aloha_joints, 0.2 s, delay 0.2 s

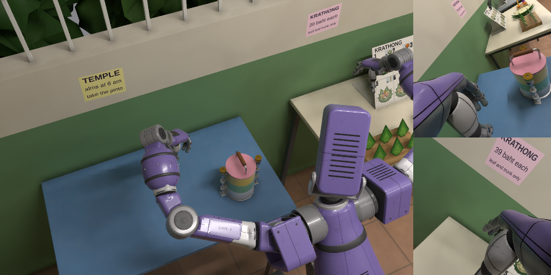R joints 14 114 33 80 109 -67 4, 544 -466 295, 0 0 -100, 100 0 0, 96, tips 15 -12 123, 21 106 124, 4 106 125, -13 107 122. L joints 152 65 -98 74 124 -85 -47, 539 351 264, 0 0 -100, -50 86 0, 32, tips 15 -23 124, 24 -70 125, 6 -70 125, -10 -40 66. Torso joints 302. Base. Camera -338 601 1502, 57 -23 -79, -40 -92 -2
[2.658, 1.140, -1.712, 1.297, 2.172, -1.477, -0.817, 0.34, 0.015, -0.023, 0.124, 0.024, -0.070, 0.125, 0.006, -0.070, 0.125, -0.010, -0.040, 0.066, 0.236, 1.992, 0.579, 1.394, 1.894, -1.161, 0.065, 1.00, 0.015, -0.012, 0.123, 0.021, 0.106, 0.124, 0.004, 0.106, 0.125, -0.013, 0.107, 0.122, 0.302, 0.000, 0.000, 0.000]

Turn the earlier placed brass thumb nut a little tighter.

done
